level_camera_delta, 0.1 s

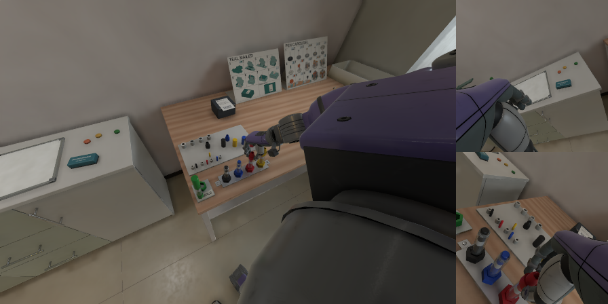R 98 477 382, 0 100 -1, -70 1 71, 15, tips 14 32 124, 23 62 125, 5 61 125, -10 44 55. L -468 132 17, 0 100 0, 71 0 -71, 96, tips 15 12 123, 21 -106 124, 4 -106 125, -13 -107 122. Base. Head -45 50. Camera 577, 0 77 64, 100 0 0

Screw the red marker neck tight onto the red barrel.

R499500500500546500485t505531486i497483493m500486494r500500500 L500500500 B500500500
